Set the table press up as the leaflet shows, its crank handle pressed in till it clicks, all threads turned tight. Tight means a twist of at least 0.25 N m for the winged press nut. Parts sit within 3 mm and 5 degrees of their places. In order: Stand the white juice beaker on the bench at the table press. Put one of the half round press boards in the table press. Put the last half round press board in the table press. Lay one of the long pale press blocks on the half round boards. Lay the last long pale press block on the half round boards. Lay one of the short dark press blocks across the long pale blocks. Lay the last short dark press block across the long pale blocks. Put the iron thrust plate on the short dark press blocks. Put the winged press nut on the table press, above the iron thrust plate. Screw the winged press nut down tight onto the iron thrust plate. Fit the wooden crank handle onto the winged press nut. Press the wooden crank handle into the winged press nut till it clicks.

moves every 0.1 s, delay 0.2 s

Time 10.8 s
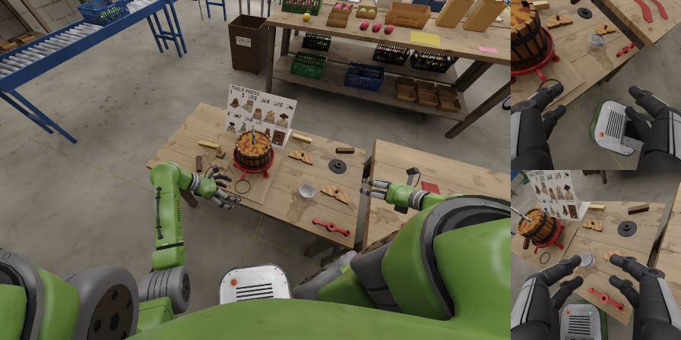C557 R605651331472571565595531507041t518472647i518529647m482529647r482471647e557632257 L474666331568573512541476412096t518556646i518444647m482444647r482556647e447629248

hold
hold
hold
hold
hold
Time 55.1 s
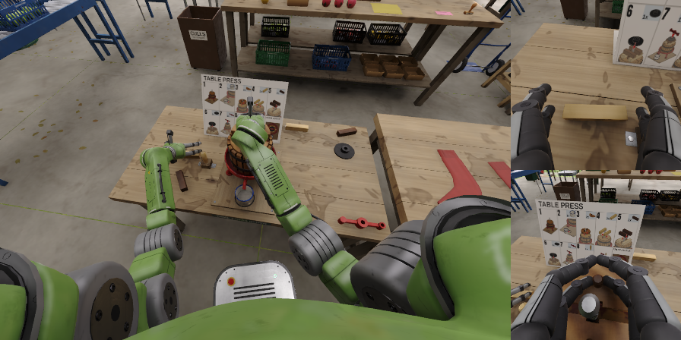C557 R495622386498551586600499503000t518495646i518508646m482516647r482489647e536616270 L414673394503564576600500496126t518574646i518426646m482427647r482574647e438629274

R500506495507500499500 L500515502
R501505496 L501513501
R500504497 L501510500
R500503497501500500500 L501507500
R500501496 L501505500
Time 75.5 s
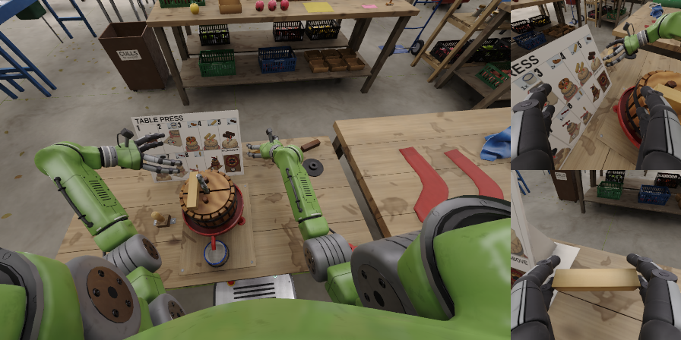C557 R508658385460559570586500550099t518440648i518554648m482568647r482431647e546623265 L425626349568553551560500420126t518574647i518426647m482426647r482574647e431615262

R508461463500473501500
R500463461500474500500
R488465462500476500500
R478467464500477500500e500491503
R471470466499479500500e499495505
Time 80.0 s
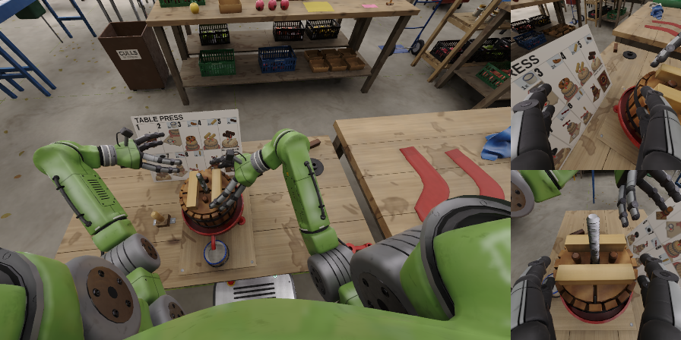C557 R474623319419559491489500599126t518426646i518573647m482575647r482426647e547618258 L425625349568553551560500420126t518574647i518426647m482426647r482574647e431613262

R543512537500514500500
R540518539500514500500
R540519539500514500500
R540520538501514499500
R541520538501515499500
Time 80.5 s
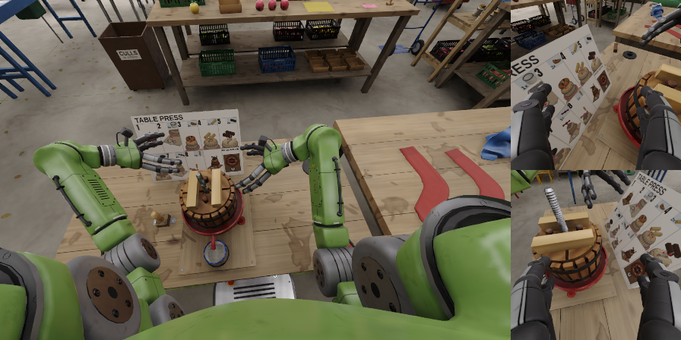C557 R495628338419558508511501599126t518426646i518574647m482574647r482426647e548619261 L425625349568553551560500420126t518574647i518426647m482426647r482574647e431613262

R542521537501515499500
R542521536500515499500
R542521535500515499500
R542521535501516500500
R542522535501516500500
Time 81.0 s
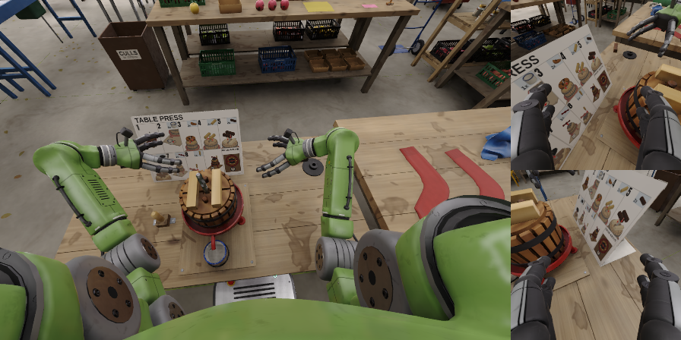C557 R516638357424559528535501594126t518426646i518574647m482574647r482426647e551622267 L425625349568553551560500420126t518574647i518426647m482426647r482574647e431613262

R542523535500516499500
R542522535500516499500
R541522536501516499500
R541522536501516499500
R541522536501516499500
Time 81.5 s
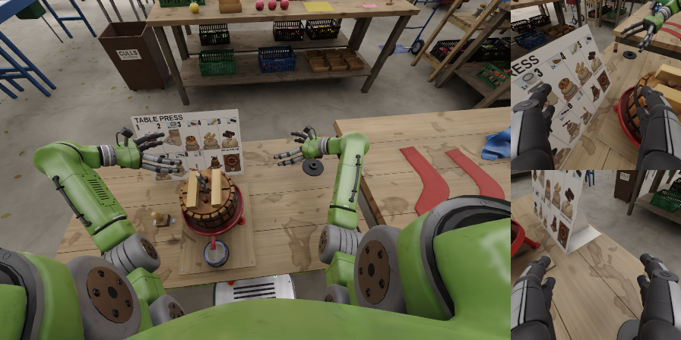C557 R537649376434559547558501582126t518426646i518574647m482574647r482426647e556624275 L425625349568553551560500420126t518574647i518426647m482426647r482574647e431613262

R541521536500516499500
R541521537500516499500
R540521537501516499500
R539521536501516499500
R533517531500514499500
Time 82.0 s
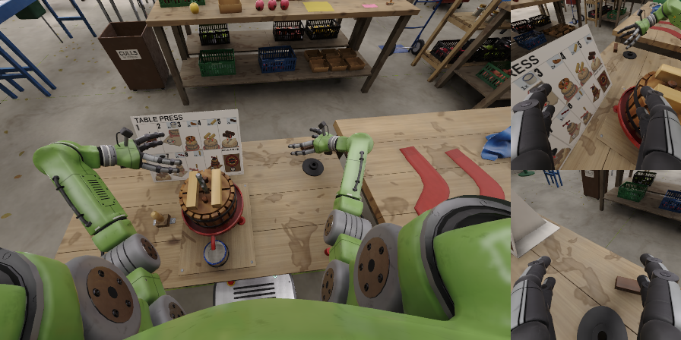C557 R558660395448559562577501564126t518426646i518574647m482574647r482426647e562624286 L425625349568553551560500420126t518574647i518426647m482426647r482574647e431613262

R526512524500511499500
R516508515501507499500
R509505508501504499500
hold
hold
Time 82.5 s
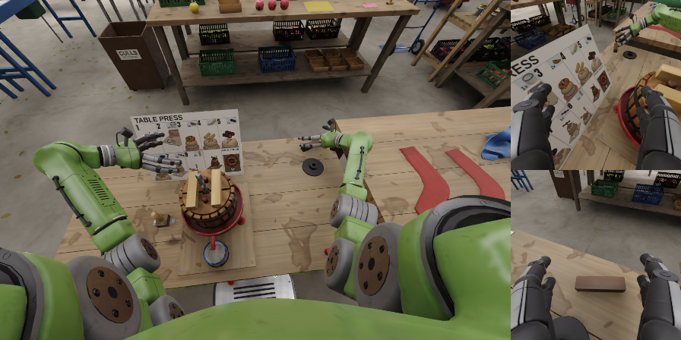C557 R571668408460559571587500549126t518426646i518574647m482574647r482426647e566622293 L425625349568553551560500420126t518574647i518426647m482426647r482574647e431613261

hold
R500499500
hold
hold
hold
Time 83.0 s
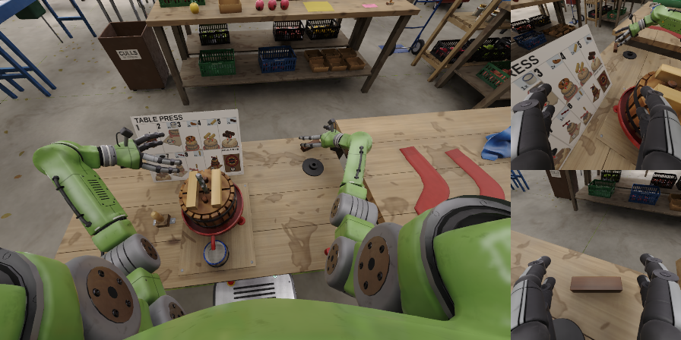C557 R572668409461559571588500548126t518426646i518574647m482574647r482426647e566622294 L425625349568553551560500420126t518574647i518426647m482426647r482574647e431613261

hold
R499499499
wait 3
R499507499500501501500t500505500i500495500m500495500r500505500
R498515500500502501500t500505502i500494502m500494502r500506502
R497520501500502500500t500502500i500499500m500499500r500501500
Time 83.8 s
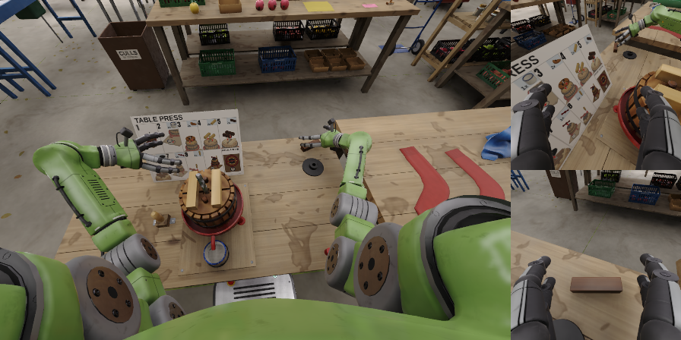C557 R572669409461559571588500548126t518427646i518572647m482573647r482427647e566622294 L425625349568553551560500420126t518574647i518426647m482426647r482574647e431613261

R498521502t500501500i500499500m500499500r500501500
R499519502t500504501i500494502m500494502r500506502
R499517501t500501500i500501500m500500499r500500499
R499511501500500500500t500503501i500496501m500496501r500504501
R499508500t500499499i500502498m500503498r500498498
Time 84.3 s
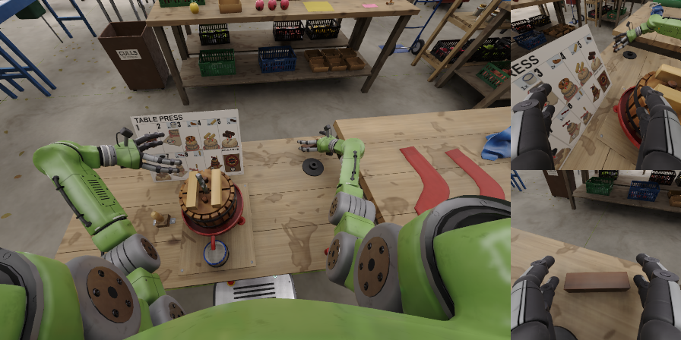C557 R571679410462559572589500546119t518432648i518567648m482567648r482433648e566624295 L425625349568553551560500420126t518574647i518426647m482426647r482574647e431613261

Rt500501500i500499500m500499500r500501500
Rt500505500i500495501m500494501r500506501
R500499499t500499499i500502499m500501499r500499499
Rr500497499
hold
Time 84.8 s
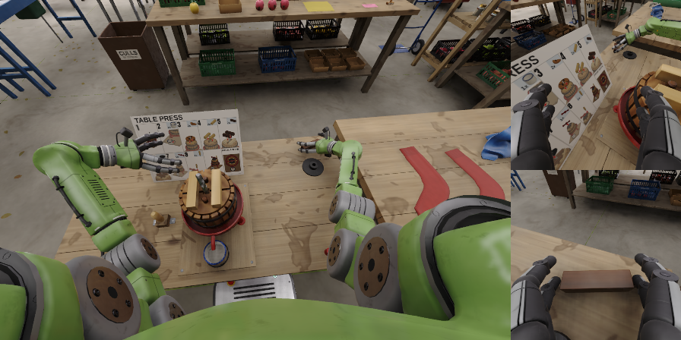C557 R571681410462559572589500546114t518435647i518565648m482565648r482436648e566624296 L425625349568553551560500420126t518574647i518426647m482426647r482574647e431613261

hold
R500500499t500507500i500495500m500495500r500505500
R501500499t500513500i500489500m500489500r500511500
Rt500512500i500489500m500488500r500511500
Rt500508500i500489500m500489500r500510500
Rt500504500i500496500m500501500r500498500
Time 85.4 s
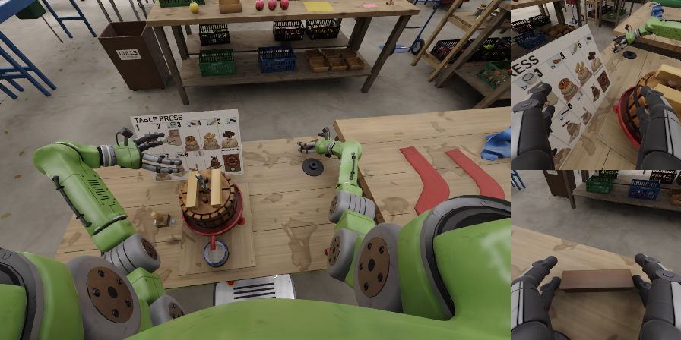C557 R571682410462559572589500546104t518441646i518561647m482561647r482439647e567624296 L425625349568553551560500420126t518574647i518426647m482426647r482574647e431613261

Rt500503500i500496500m500501500r500498500
Rt500494501i500497500m500494501r500506501
Rt500498501i500491500m500487501r500513501
Rt500500501m500487501r500513501
Ri500493500
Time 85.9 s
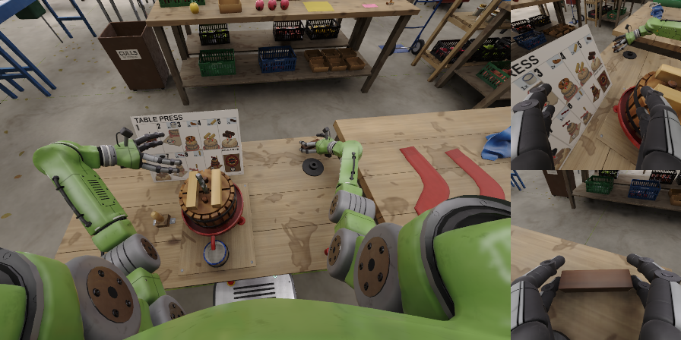C557 R571682410462559572589500546093t518444647i518552647m482558647r482440647e567624296 L425625349568553551560500420126t518574647i518426647m482426647r482574647e431613261

R500498499t500502500i500497500m500487501r500512501
R500496499
R500490499
R499483499500499500500
R492475498500497500500
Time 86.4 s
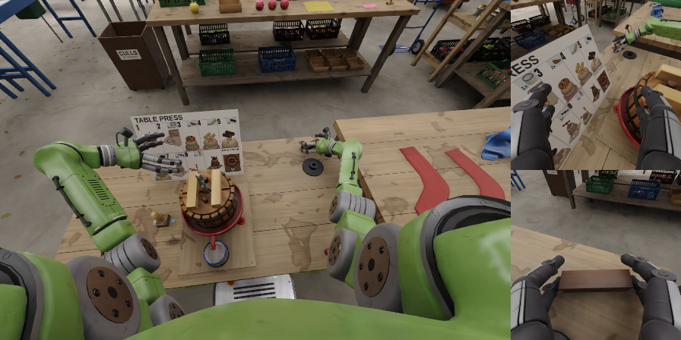C557 R571681410462559572589500546083t518446648i518545647m482558647r482441647e566624296 L425625349568553551560500420126t518574647i518426647m482426647r482574647e431613261

R484469497500495500500
R472468496500492500500
R464468495500491500500
R458470495500490500500
R458472495500490500500
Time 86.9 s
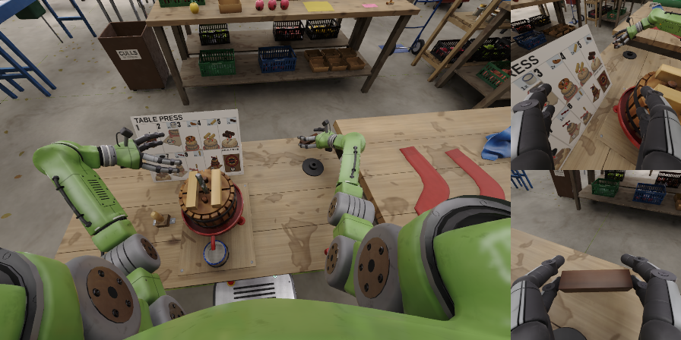C557 R563668409457559568585500553083t518446648i518545647m482558647r482441647e563622294 L425625349568553551560500420126t518574647i518426647m482426647r482574647e431613261

R463476495500491501500
R470481495500493501500
R480487497500495501500
R489493498
R495496499
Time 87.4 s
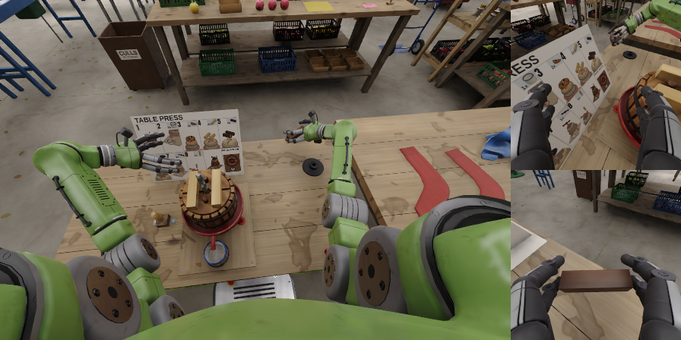C557 R544656407448559561576500565083t518446648i518545647m482558647r482441647e559620293 L425625349568553551560500420126t518574647i518426647m482426647r482574647e431613261

R498498498501499500500
R500499499
hold
hold
hold
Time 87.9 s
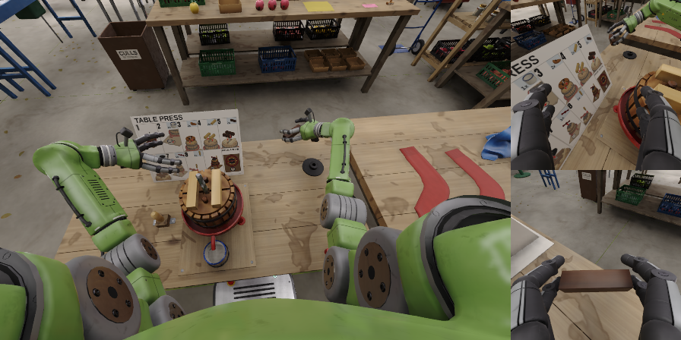C557 R542655407446559561575500566083t518446648i518545647m482558647r482441647e558620293 L425625349568553551560500420126t518574647i518426647m482426647r482574647e431613261

hold
B498501500
B496501500
B494502500
R500498498500500500500 B493503500
B492503500
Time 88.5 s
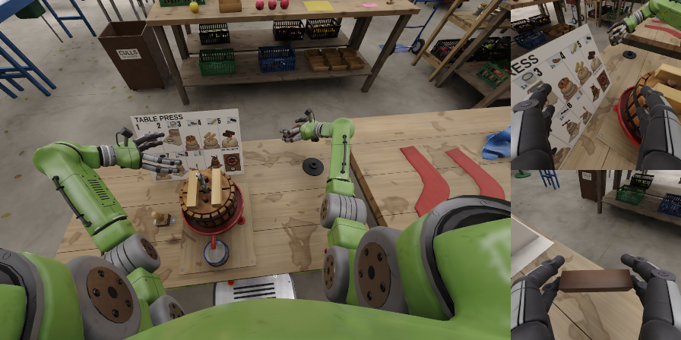C557 R542655406446559561575500566083t518446648i518545647m482558647r482441647e558620293 L425625349568553551560500420126t518574647i518426647m482426647r482574647e431613261

B491503500
R500499499 B491503500
B490504500
B490504500
B490504500
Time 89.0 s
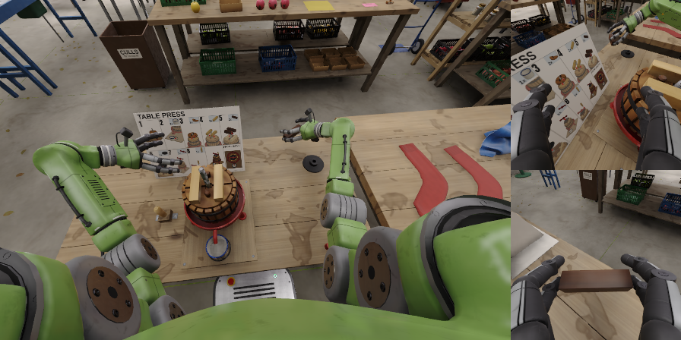C557 R542655407446559561575500566083t518446648i518545647m482558647r482441647e558620293 L425625349568553551560500420126t518574647i518426647m482426647r482574647e431613261

B490504500
B491504500
B491503500
B493503500
B494502500
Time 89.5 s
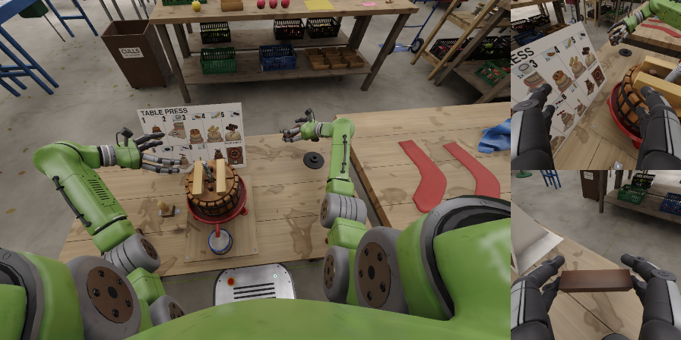C557 R542655407446559561575500566083t518446648i518545647m482558647r482441647e558620294 L425625349568553551560500420126t518574647i518426647m482426647r482574647e431613262

B495502500
hold
B498501500
B497501500
B489504500
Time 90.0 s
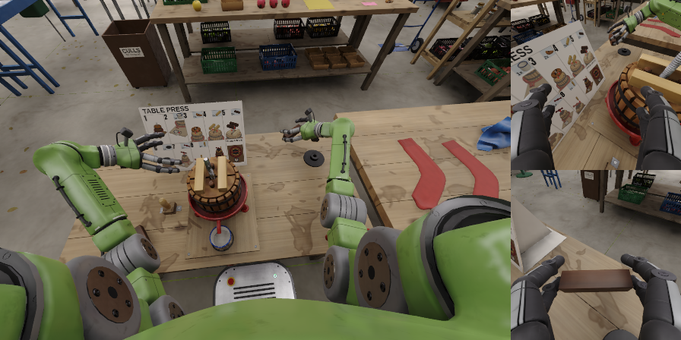C557 R542655407446559561575500566083t518446648i518545647m482558647r482441647e558620294 L425625349568553551560500420126t518574647i518426647m482426647r482574647e431613262

B478508500
B466513500
B455517500
B447520500
B440522500
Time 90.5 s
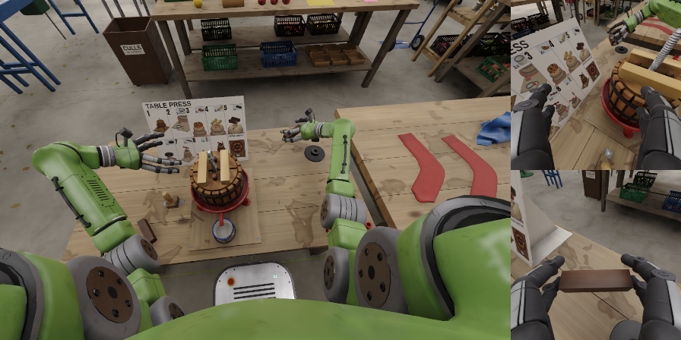C558 R542655405446559560575500566083t518446648i518545647m482558647r482441647e558620291 L425625347568553550560500420126t518574647i518426647m482426647r482574647e431613259

B437524500
B435525500
B437524499
B440522500
B446520500
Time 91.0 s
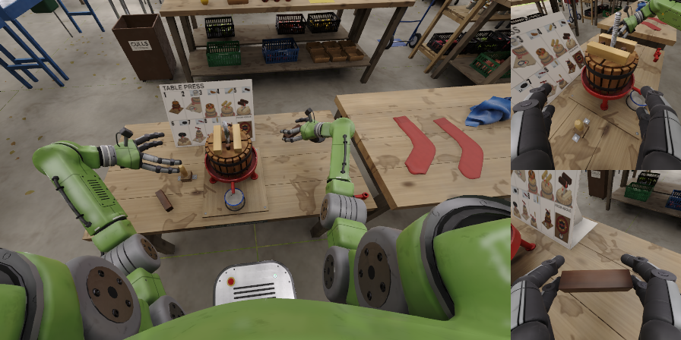C557 R542655407446559561575500566083t518446648i518545647m482558647r482441647e558620293 L425625349568553551560500420126t518574647i518426647m482426647r482574647e431613262

B454518500
B464514500
B475510500
B486505500
hold
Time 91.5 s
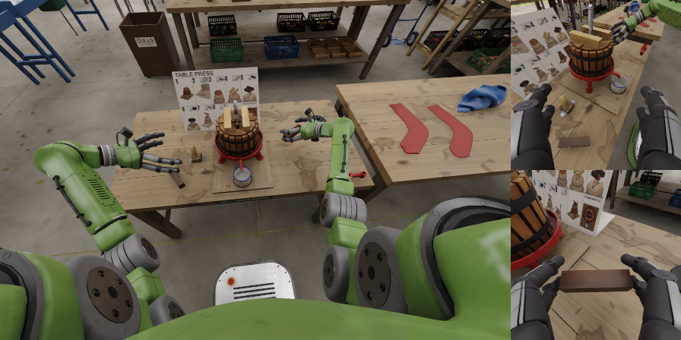C557 R542654408446558561575500566083t518446648i518545647m482558647r482441647e559620295 L425624350568553551560500420126t518574647i518426647m482426647r482574647e431613263

hold
hold
hold
hold
hold
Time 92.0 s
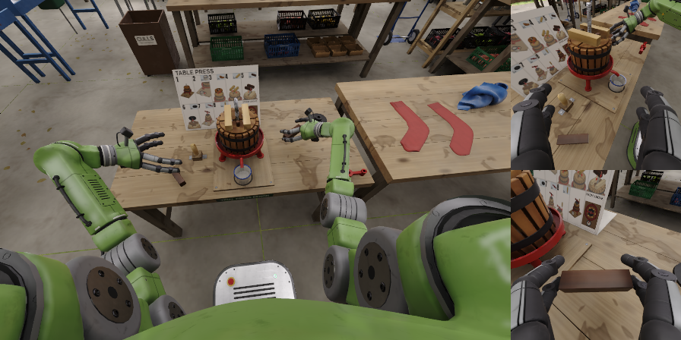C557 R542655406446559560575500566083t518446648i518545647m482558647r482441647e558620293 L425625349568553550560500420126t518574647i518426647m482426647r482574647e431613261

hold
hold
hold
hold
hold
